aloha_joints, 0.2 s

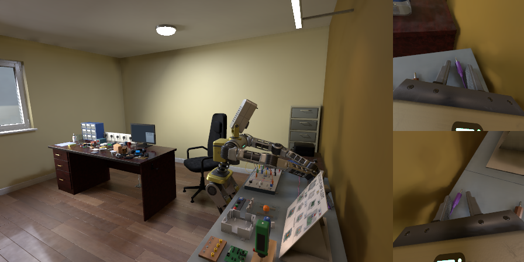R joints 86 2 -122 38 58 -74 -73, 680 -220 18, 47 -65 -60, -81 -58 0, 36. L joints 82 0 -112 28 52 -82 -74, 667 241 17, 34 72 -60, 90 -43 0, 37. Torso joints 322. Base. Camera 503 -1554 671, -46 87 -17, 89 46 -2
[1.425, -0.003, -1.956, 0.497, 0.906, -1.423, -1.297, 0.33, 1.503, 0.032, -2.129, 0.669, 1.009, -1.300, -1.275, 0.32, 0.322, 0.000, 0.000, 0.000]

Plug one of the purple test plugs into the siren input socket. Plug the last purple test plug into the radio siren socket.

[1.425, -0.007, -1.956, 0.492, 0.907, -1.424, -1.300, 0.33, 1.503, 0.032, -2.130, 0.671, 1.008, -1.301, -1.272, 0.32, 0.322, 0.000, 0.000, 0.000]
